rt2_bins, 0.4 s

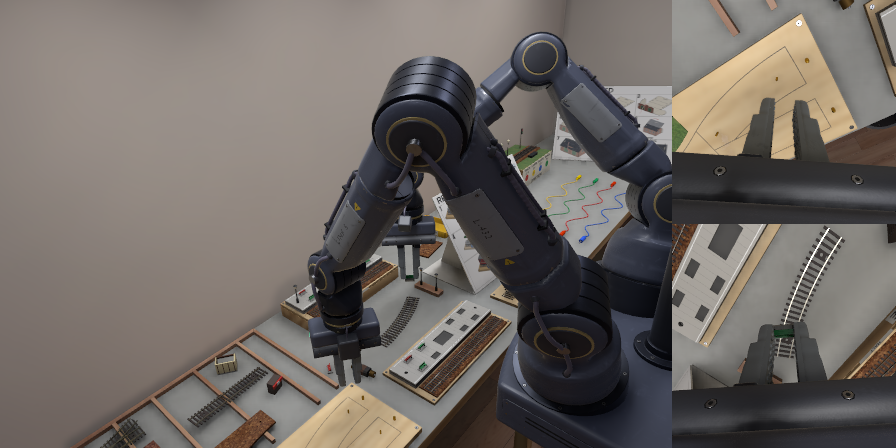R 440 67 126, -9 10 -99, 74 67 0, 16. L 341 351 101, 0 0 -100, -55 -84 0, 15. Base. Camera -146 753 720, 68 -57 -46, -68 -73 -10

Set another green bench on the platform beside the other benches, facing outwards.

0 73 164 106 127 128 226 224 128 128 128 128 128 128 220 128 128 128
